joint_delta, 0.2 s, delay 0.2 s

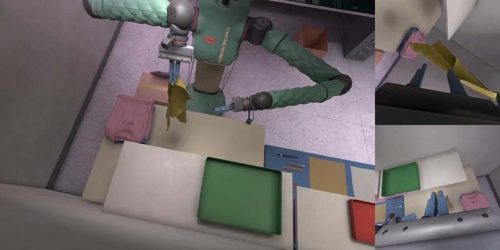R joints 129 40 -88 101 -88 93 61, 749 -140 820, 61 1 -79, 1 -100 0, 4. L joints 94 58 -81 122 116 -34 -89, 688 69 541, 23 -89 -40, 42 -28 86, 50. Torso joints 730. Camera 1160 -26 1434, -38 -4 -93, -20 98 4

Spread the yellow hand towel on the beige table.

R500500500501500500500496 L497484506469590481595500 T501
